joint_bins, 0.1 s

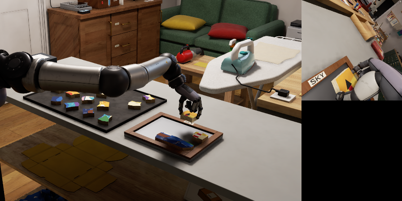R joints 129 89 47 78 -125 -86 91, 377 -622 919, 0 1 -100, -17 -99 -1, 34, tips 13 7 104, 12 68 105, 5 38 53, -8 36 47. Torso joints 741. Base. Camera -913 -849 1522, 88 26 -39, 29 -96 3

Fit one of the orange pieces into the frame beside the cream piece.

124 124 125 115 134 138 122 58 128 128 128 128 128 128 128 128 128 128 128 128 128 128 128 128
